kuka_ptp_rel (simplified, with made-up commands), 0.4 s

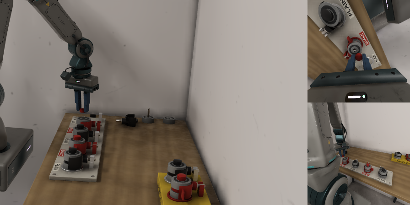R joints -6 4 30 133 4 37 -32, 341 220 95, 6 13 -99, -91 41 0, 21. Torso joints 464. Camera 534 -1403 543, 4 97 -24, 100 -2 8

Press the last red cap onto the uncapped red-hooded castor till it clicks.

PTP_REL {A1 0.46, A2 -0.37, A3 -0.40, A4 0.17, A5 0.51, A6 0.20, A7 -1.21}
GRIP(0.0)
